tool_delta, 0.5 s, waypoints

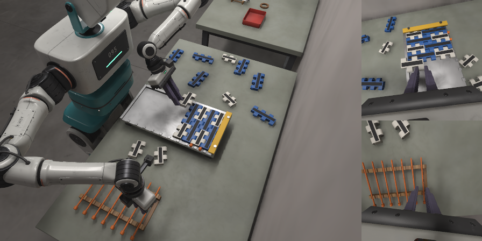R -137 880 291, 0 100 0, 78 0 -62, 23. L -14 864 746, 45 86 -23, -45 0 -89, 18. Base. Camera 1827, 0 80 59, 100 0 0

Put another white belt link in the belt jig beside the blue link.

R441519522500499474500 L477517507500499500482 B500500500
